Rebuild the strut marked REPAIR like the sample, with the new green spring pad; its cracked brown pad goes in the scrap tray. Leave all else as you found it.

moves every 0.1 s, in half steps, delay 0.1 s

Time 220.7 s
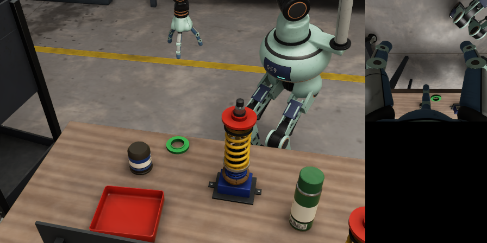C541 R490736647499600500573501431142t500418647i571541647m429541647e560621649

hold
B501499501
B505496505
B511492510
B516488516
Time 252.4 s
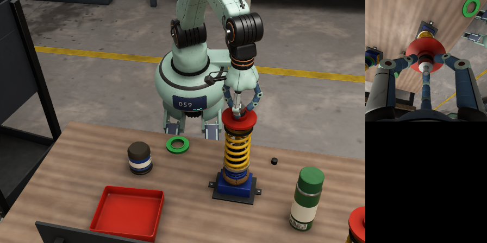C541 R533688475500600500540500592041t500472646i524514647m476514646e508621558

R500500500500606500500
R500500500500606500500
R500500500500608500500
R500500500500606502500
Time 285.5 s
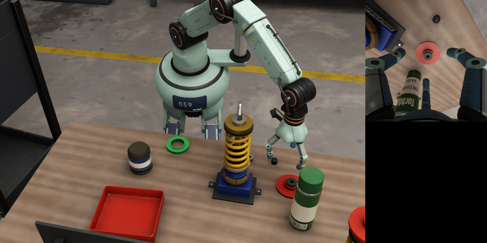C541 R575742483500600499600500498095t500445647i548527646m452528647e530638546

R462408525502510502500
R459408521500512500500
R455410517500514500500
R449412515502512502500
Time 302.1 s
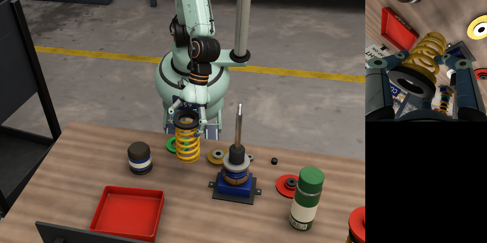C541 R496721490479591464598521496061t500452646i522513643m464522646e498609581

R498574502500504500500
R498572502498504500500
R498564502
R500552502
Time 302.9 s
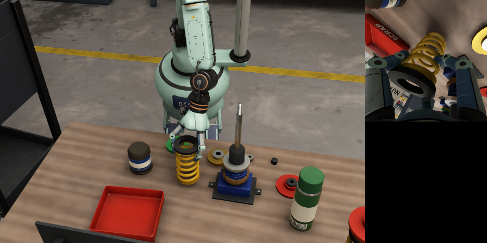C541 R496746490478591464598521493061t500452646i522513644m464522646e501618562

hold
Ri495497498m512483496
hold
Ri499500499
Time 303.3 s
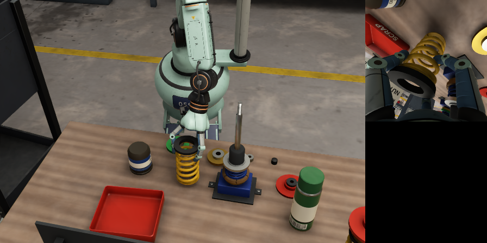C541 R496746490478591464598521493060t500452646i521512644m464522646e500618562

hold
hold
R500504502
R500512502500500498500
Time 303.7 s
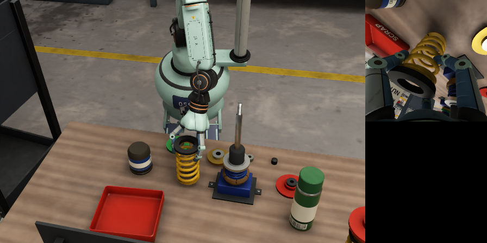C541 R496747490478591464598521493060t500452646i522513644m464522646e501618561

R500514500
R500512500
R500508502
R500508502t500510499m511490497
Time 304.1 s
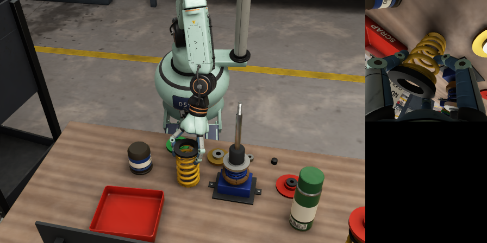C541 R496750490479591465598520493060t500452646i522513644m464522646e501619559

Rt500503500m503495500
R500500500t500499500i501501500m499501500
Rt500497500i503502500m497501500
R500500500t500495500i505503501m495502500
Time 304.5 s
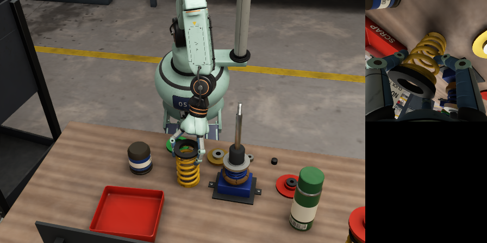C541 R496751490479591464598520493062t500451647i522513644m464523646e501620558

Rt500483500i525514503m484507500
Rt500485500i526515503m483508500
Rt500494500i531518502m489505500
Rt500503500i519511500
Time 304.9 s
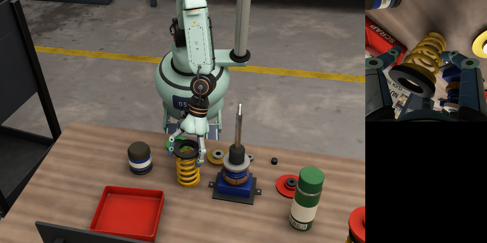C541 R496751490479591464598520493103t500436647i547527647m448530647e501620558

Ri506504500
Ri500499500
Ri498499500
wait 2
R502486506t500494500i505503500m495503500
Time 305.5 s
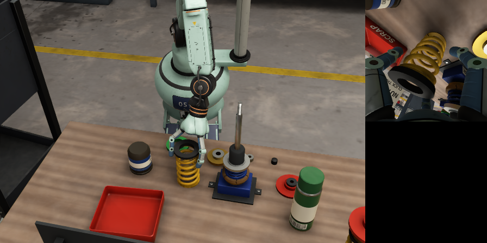C541 R496751490479591464598520493105t500440647i552530647m448530647e501620558

R507468512
R511448517
R516436523
R524436528
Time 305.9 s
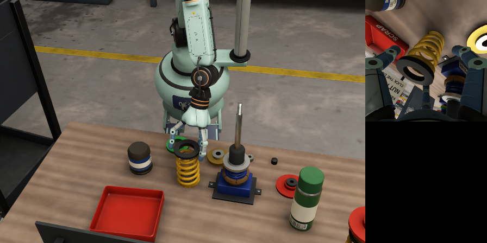C541 R497742493479591464598520493115t500434647i557533647m443533647e500616565

R534444532498496500500
R557458536496488502500
R577474537494484504500
R590492522490480505500
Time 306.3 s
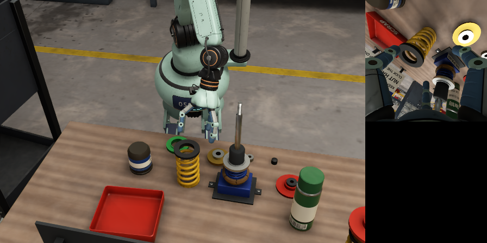C541 R510730502480589460598522499116t500434647i557533647m443533647e500609580

R596508504488476505500
R593524478488474505500
R581532454490476505500
R562538440492480503500
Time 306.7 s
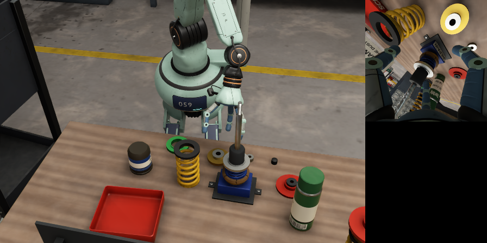C541 R528733499484585450596526513116t500434647i557533647m443533647e505611576

R542540435494486500500
R518540443496492500500
R501538454
R494530464
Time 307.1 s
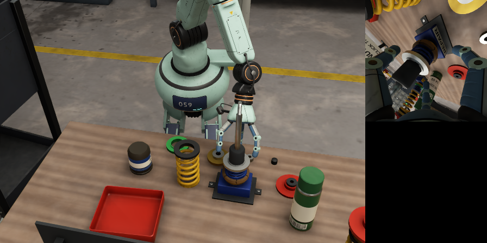C541 R536742486487583446594528521116t500434647i557533647m443533647e514619563

R492522474
R495512488
R498504496
hold
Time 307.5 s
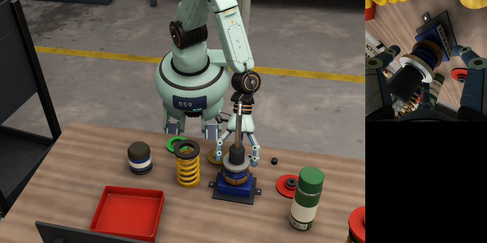C541 R535746482487583446594528521116t500434647i557533647m443533647e515623557

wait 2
R502498500t500503500i498498500m502499500
R504498498t500507500i493496501m507496501
Rt500511500i491495500m509495500
Rt500510500i490494500m510494500
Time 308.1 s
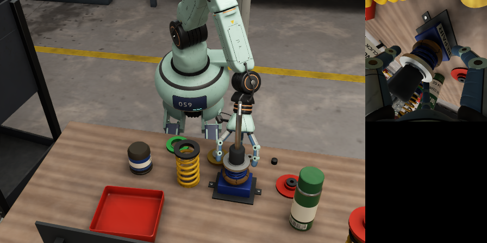C541 R535746482487583446594528521111t500437647i555532647m445532647e515623557

Ri491495500m509495500
Rt500493500i490494500m499501500
Rt500497500i498499500m503497500
Rt500503500i495497499m508494499
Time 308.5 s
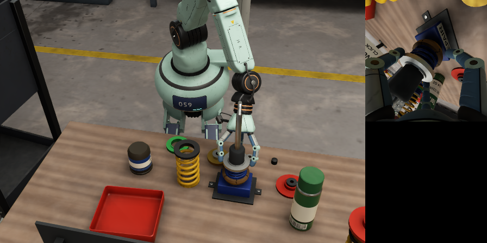C541 R535746481487583446594528521094t500442647i544525647m451529647e515623557

Rt500513499i489493498m517490498
hold
Rt500514499i489494498m517488498
Ri494497499
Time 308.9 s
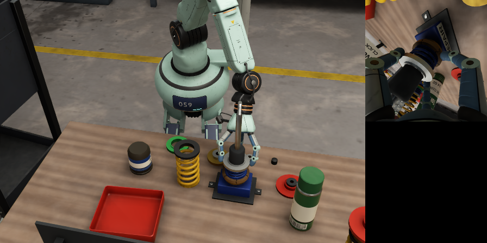C541 R535746481487583446594528521082t500444647i533518645m455529646e515623557

Rm515486499
Rm514485498
hold
hold
R500490500
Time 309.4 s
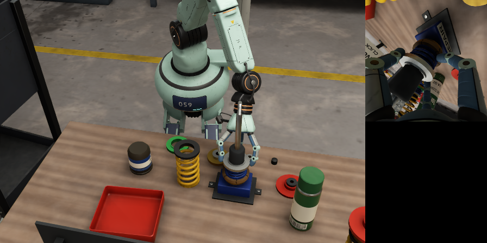C541 R535746481487583446594528520079t500444646i528516644m456529646e515623557

R500478496
R500462498
R500448500m512483498
R500438500498500500500
